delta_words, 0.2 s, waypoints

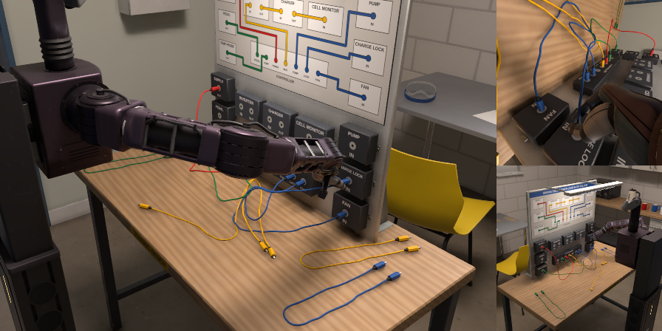R 235 596 1075, 71 62 32, -58 26 78, 0, tips 14 30 104, 15 45 103, 6 37 61, -8 34 54, -18 33 49. Base. Camera 1568, 0 45 89, 100 0 0

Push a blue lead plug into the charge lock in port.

R left 9 up 3 near 5 tipaway 0 open 17t499490500i497518502m500500500r500500501l500500500 B500500500
